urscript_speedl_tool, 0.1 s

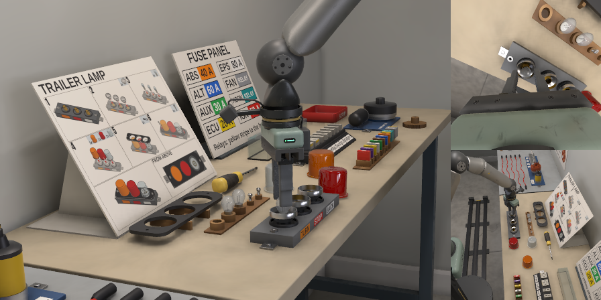R 83 356 1165, 0 100 0, -16 0 99, 34. Camera 425, -1 23 97, 100 4 0

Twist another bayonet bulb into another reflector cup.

speedl(in_tool([0.100, 0.111, -0.078, 0.00, 0.00, -0.34]), a=5)
rq_move(176)
